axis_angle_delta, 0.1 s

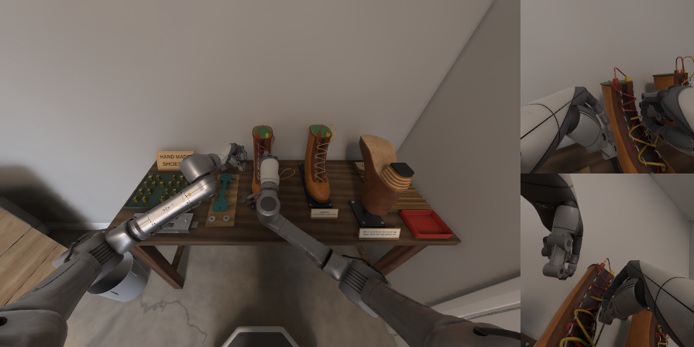R 711 -29 171, 91 -8 -41, 41 -3 91, 0, tips 19 45 123, 19 58 124, 7 48 71, -11 46 63. L 709 62 168, 32 -59 -74, -90 7 -44, 5, tips 17 -35 122, 19 -67 124, 6 -47 79, -11 -43 72. Base. Head 0 42. Camera 139 1 617, 74 0 -67, 0 -100 0

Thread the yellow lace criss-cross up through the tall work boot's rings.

right position: 0.5 0.2 -0.1; rotation: 0.63 -0.35 0.69 0.3; thumb: 0.1 0.7 -0.3; index: 0.1 -0.7 -0.3; middle: 0.0 0.0 0.1; ring: 0.0 0.0 0.0
left position: 0.3 -0.1 -0.2; rotation: 0.12 0.00 0.99 0.7; thumb: 0.0 0.0 0.0; index: 0.0 0.0 0.0; middle: 0.0 0.0 0.0; ring: 0.0 0.0 0.0
base: 0.0 0.0 0.0
